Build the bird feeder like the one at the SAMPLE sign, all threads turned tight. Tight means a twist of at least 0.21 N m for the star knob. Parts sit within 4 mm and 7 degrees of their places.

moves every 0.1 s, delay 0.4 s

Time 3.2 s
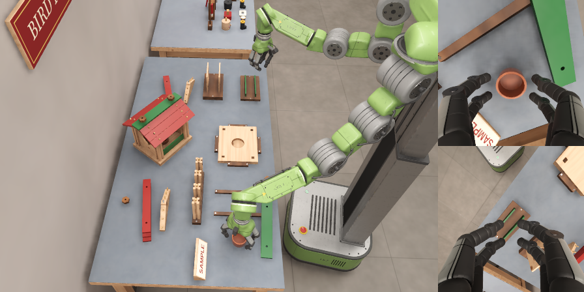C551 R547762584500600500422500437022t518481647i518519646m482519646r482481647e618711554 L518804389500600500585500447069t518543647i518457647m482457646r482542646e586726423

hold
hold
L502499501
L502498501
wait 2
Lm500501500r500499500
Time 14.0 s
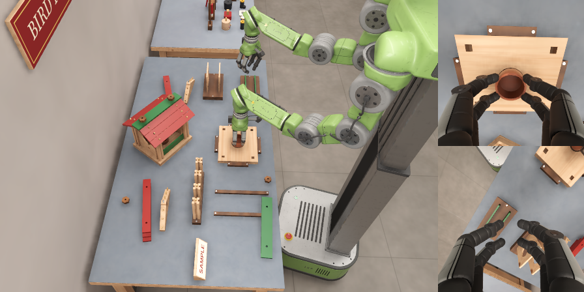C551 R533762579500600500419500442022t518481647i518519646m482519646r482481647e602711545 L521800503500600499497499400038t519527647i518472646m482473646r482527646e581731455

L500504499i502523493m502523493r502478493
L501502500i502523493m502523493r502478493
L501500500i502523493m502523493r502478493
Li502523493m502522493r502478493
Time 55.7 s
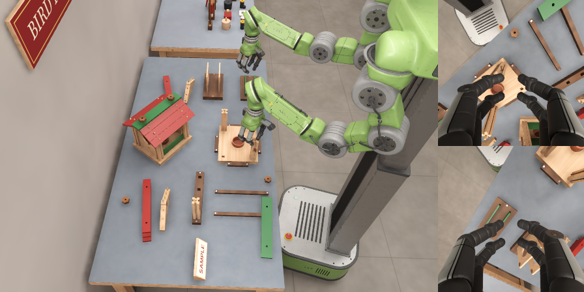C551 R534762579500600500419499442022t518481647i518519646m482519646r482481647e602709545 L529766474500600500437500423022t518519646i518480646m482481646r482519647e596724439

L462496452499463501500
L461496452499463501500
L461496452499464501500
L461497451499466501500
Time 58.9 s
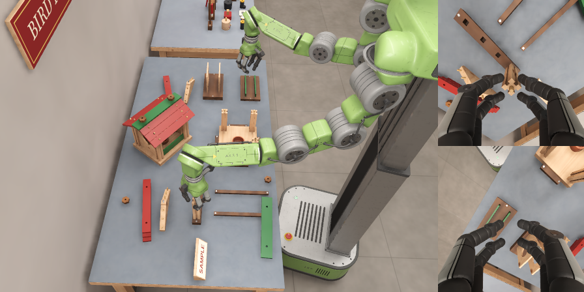C551 R533762579500600500419500442022t518481647i518519646m482519646r482481647e602709545 L478778412500600500568500427022t518519646i518480646m482481646r482519647e555714425

hold
Lt500498500i500502500m500502500r500497500
Lt500496500i500504500m500504500r500495500
Li500504500
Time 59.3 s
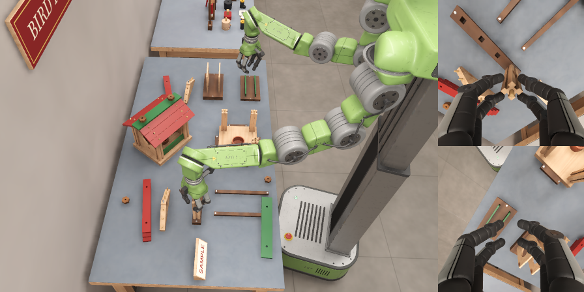C551 R533762579500600500419500442022t518481647i518519646m482519646r482481647e602709545 L478780412499600499568500427022t518519646i518480646m482481646r482519647e555714425

Lt500496500i500504500m500504500r500495500
Lt500496500i500504500m500504500r500495500
Li500504500m500504500r500495500
Lt500496500i500504500m500504500r500495500
Lt500496500i500504500m500504500r500495500
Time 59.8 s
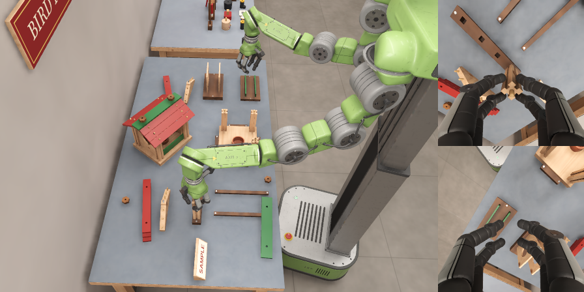C551 R533762579500600500419500442022t518481647i518519646m482519646r482481647e602709545 L478780412499600499568500427015t518515646i518484646m482485646r482515647e555714425

Li500504500m500504500r500495500
Lt500501500i500502500m500502500r500499500
Lt500495497i500509496m500509496r500490495
Lt500488494i500518491m500518491r500481490
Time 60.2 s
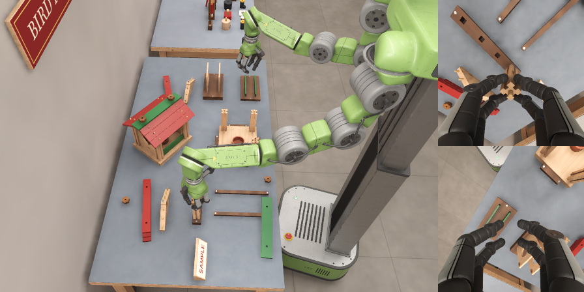C551 R533762579500600500419500442022t518481647i518519646m482519646r482481647e602709545 L478780412499600499568500427005t518510646i518489647m482489646r482509647e555714425

Lt500482491i500524486m500524486r500475485
Lt500484492m500522488r500477487
Li500522488
hold
hold
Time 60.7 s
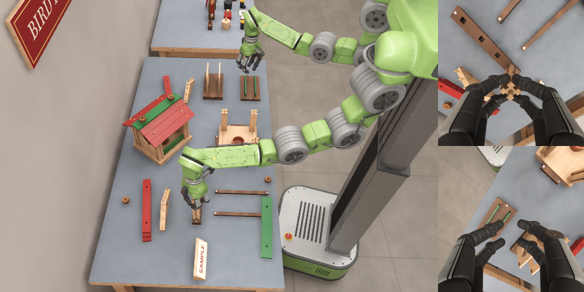C551 R533762579500600500419500442022t518481647i518519646m482519646r482481647e602709545 L478780412499600499568500427001t519509645i518491646m482492646r482506646e555714425

L502495500i500522488
L502490500
L502484501
L502479503
L504475510
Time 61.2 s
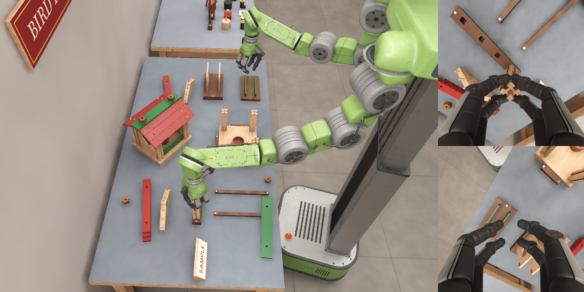C551 R533762579500600500419500442022t518481647i518519646m482519646r482481647e602709545 L478780412499600499568500427000t519507645i518492645m482493645r482506645e555714425

L508474519
L513478534
L517483547
L521489556
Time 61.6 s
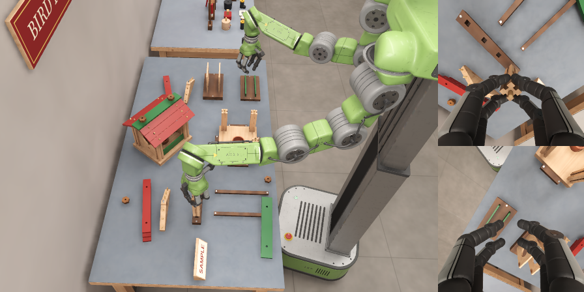C551 R533762579500600500419500442022t518481647i518519646m482519646r482481647e602709545 L478774413499600499568500427000t519507645i518492645m482493645r482506645e555713425

L523494561
L523498563501500499500
L522500563
L522502563
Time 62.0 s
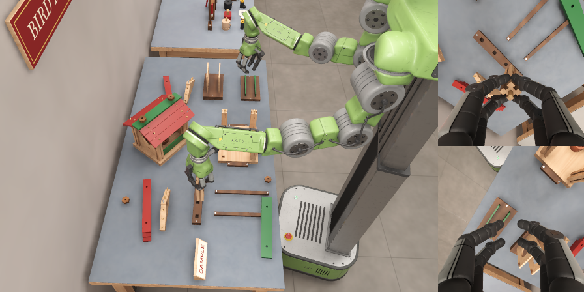C551 R533762579500600500419500442022t518481647i518519646m482519646r482481647e602709545 L483765426499600499568500427000t519507645i518492645m482493645r482506645e561711431

L522504562
L522509557
L519514550
L514519537
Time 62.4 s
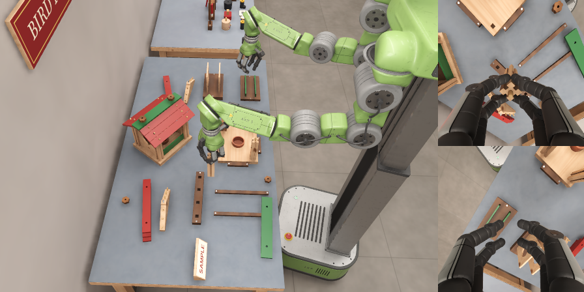C551 R533762579500600500419500442022t518481647i518519646m482519646r482481647e602709545 L493763453499600499568500427000t519507645i518492645m482493645r482506645e569711440

L509521524
L504518511
L502513503
Lt498486493i501522488m501521488r501478488
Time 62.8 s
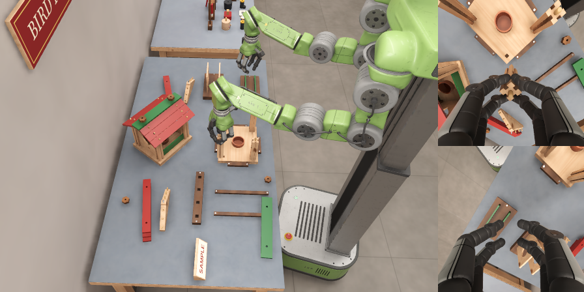C551 R533762579500600500419500442022t518481647i518519646m482519646r482481647e602709545 L502767478499600499568500427000t519507645i518492645m482493645r482506645e573711448

L501501499i501522488m501521488r501478488
Li501522488m501521488r501478488
Li501522488m501521488r501478488
Li501522488m501521488r501478488
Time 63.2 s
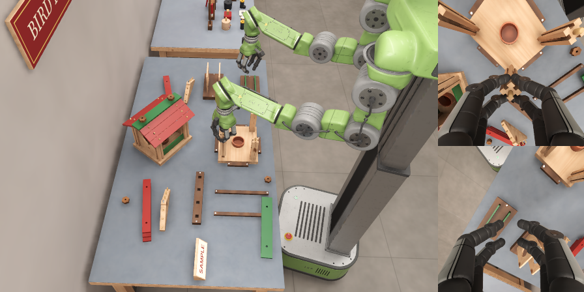C551 R533762579500600500419500442022t518481647i518519646m482519646r482481647e602709545 L504775484500600499568500427000t519507645i518492645m482493645r482505645e573714450

L501499499i501522488m501521488r501478488
Li501522488m501521488r501478488
L501499498i501522488m501521488r501478488
Li501522488m501521488r501478488
Li501522488m501521488r501478488
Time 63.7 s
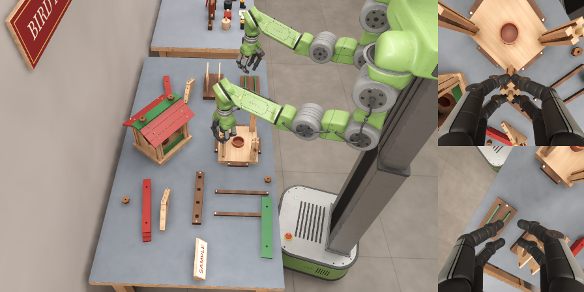C551 R533762579500600500419500442022t518481647i518519646m482519646r482481647e602709545 L504775484500600500568500427000t519507645i518492645m482493645r482506645e573714450

Li502522488m502521488r502478488
Li502522488m502521488r502478488
Li502522488m502521488r502478488
Li502522488m502521488r502478488
Li502522488m502521488r502478488
Li502522488m502521488r502478488
Li502522488m502521488r502478488
Li502522488m502521488r502478488
Li502522488m502521488r502478488
L501500499500499500500i502522488m502521488r502479488
L502501499500498500500i502522488m502521488r502479488
L502502498500498500500t498485492i502522488m502521488r502478488
Li502522488m502521488r502478488
L501501499i502522488m502521488r502479488
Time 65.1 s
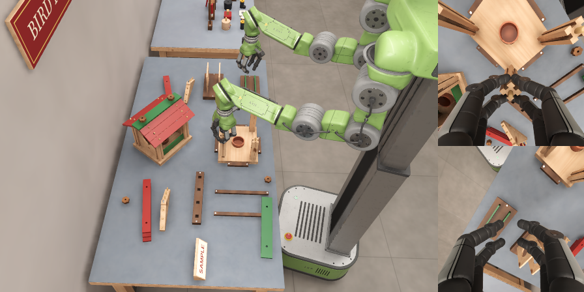C551 R533762579500600500419500442022t518481647i518519646m482519646r482481647e602709545 L504775484500600500568500427000t519507645i518492645m482493645r482506645e574714450

L501503500i502522488m502521488r502479488
L501504500i502522488m502521488r502479488
L501504499i502522488m502521488r502479488
L501504499i502522488m502521488r502479488
